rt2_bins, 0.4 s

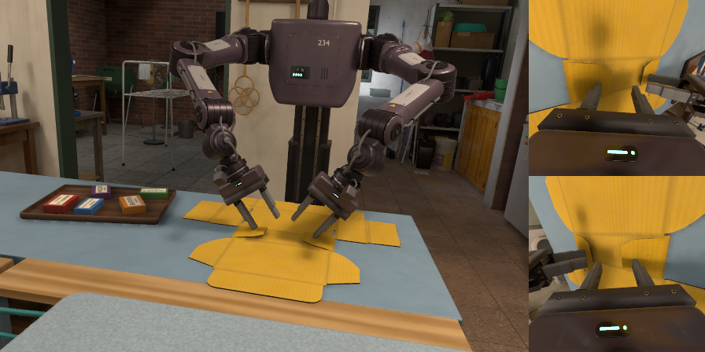R 583 -44 840, 1 57 -82, 0 -82 -57, 55. L 585 59 840, -1 -57 -82, -1 -82 57, 55. Base. Camera 1494 118 1200, -95 -18 -26, -20 98 6

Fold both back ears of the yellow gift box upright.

0 129 120 142 128 128 128 128 129 136 142 128 128 128 128 128 128 128
